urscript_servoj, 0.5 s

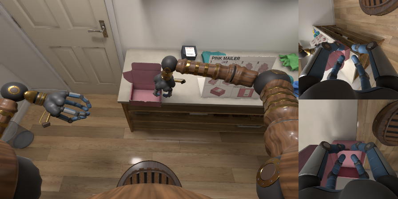R joints 39 70 -103 105 62 -78 -60, 639 -83 917, 11 6 -99, -65 76 -3, 34, tips 0 -27 179, 26 0 179, 0 27 179, -27 0 179. L joints 107 54 -97 121 102 -88 -27, 432 336 1035, 3 -75 -67, -72 44 -53, 39, tips 0 29 179, 29 0 179, 0 -29 179, -29 0 179. Torso joints 449. Base. Head 0 58. Camera 104 2 1678, 53 0 -85, 0 -100 0
servoj([0.6790, 1.2189, -1.8004, 1.8355, 1.0829, -1.3629, -1.0457]) # right
rq_move(211) # right
set_thumb([0.000, -0.027, 0.179]) # right
set_index([0.026, 0.000, 0.179]) # right
set_middle([0.000, 0.027, 0.179]) # right
set_ring([-0.027, 0.000, 0.179]) # right
servoj([1.8680, 0.9470, -1.6949, 2.1058, 1.7749, -1.5295, -0.4655]) # left
rq_move(204) # left
set_thumb([0.000, 0.029, 0.179]) # left
set_index([0.029, 0.000, 0.179]) # left
set_middle([0.000, -0.029, 0.179]) # left
set_ring([-0.029, 0.000, 0.179]) # left
set_torso([0.449])
set_base([0.000, 0.000, 0.0000])
set_head([-0.0009, 1.0115])

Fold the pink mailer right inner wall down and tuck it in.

servoj([0.6700, 1.1772, -1.8350, 1.7783, 1.0453, -1.3128, -1.0928]) # right
rq_move(210) # right
set_thumb([0.000, -0.028, 0.179]) # right
set_index([0.027, 0.000, 0.178]) # right
set_middle([0.000, 0.027, 0.178]) # right
set_ring([-0.027, -0.001, 0.179]) # right
set_middle([0.000, -0.030, 0.179]) # left
set_base([0.000, 0.000, -0.0004])
